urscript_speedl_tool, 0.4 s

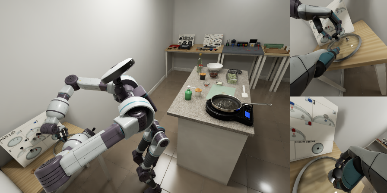R -820 914 858, 0 100 0, -12 0 99, 37, tips 19 27 153, 35 84 155, 9 83 155. L -637 1000 770, -4 100 1, 100 4 -6, 35, tips 72 -128 91, 37 -177 119, 6 -189 127. Base. Camera 1861, -5 54 84, 100 10 0

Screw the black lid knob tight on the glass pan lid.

speedl(in_tool([0.000, -0.004, 0.000, 0.03, 0.01, -1.32]), a=5) # right
rq_move(153) # right
set_thumb([0.005, -0.002, 0.000]) # right
set_index([-0.002, 0.016, 0.000]) # right
set_middle([0.000, 0.020, 0.000]) # right
speedl(in_tool([0.000, 0.000, 0.000, 0.00, 0.00, 0.00]), a=5) # left
rq_move(188) # left
set_thumb([0.000, 0.000, 0.000]) # left
set_index([0.000, 0.005, 0.005]) # left
set_middle([0.002, 0.000, 0.001]) # left
set_base([0.000, 0.000, 0.000])
